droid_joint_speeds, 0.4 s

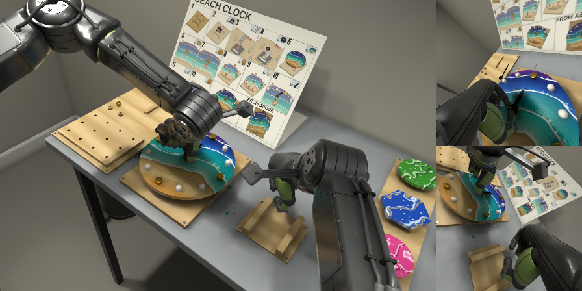R joints 100 41 -99 86 109 -52 -18, 554 -125 78, 0 1 -100, 52 86 1, 7, tips 18 31 106, 18 63 108, 6 44 74, -10 40 66, -22 39 60. L joints 109 10 -114 88 91 -103 148, 490 94 49, -1 0 -100, -24 -97 0, 3, tips 18 -33 106, 18 -58 108, 6 -45 63, -10 -43 56, -22 -41 51. Torso joints 337. Base. Camera 204 -349 571, 48 56 -68, 79 -61 6

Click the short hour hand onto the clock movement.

[0.00, -0.01, 0.00, -0.01, 0.00, 0.00, -0.01, 0.92, 0.000, 0.000, 0.000, 0.000, 0.000, 0.000, 0.000, 0.000, 0.000, 0.000, 0.000, 0.000, 0.000, 0.000, 0.000, -0.04, -0.01, -0.01, -0.01, -0.03, 0.02, 0.01, 1.00, 0.000, 0.000, 0.000, 0.000, 0.000, 0.000, 0.000, 0.000, 0.000, 0.000, 0.000, 0.000, 0.000, 0.000, 0.000, 0.000, 0.000, 0.000, 0.000]
